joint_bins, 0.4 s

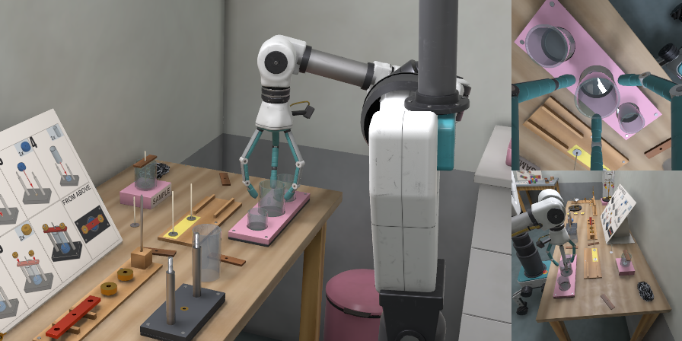R joints -37 71 51 114 -99 103 91, 332 -489 68, 0 1 -100, -14 99 2, 66, tips 0 -40 200, 34 20 200, -34 20 200. Torso joints 290. Base. Camera -4 1144 755, 21 -91 -36, -97 -23 3

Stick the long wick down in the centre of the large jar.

133 133 135 128 135 138 131 96 128 128 128 128 128 128 128 128 128 128 128 128 128
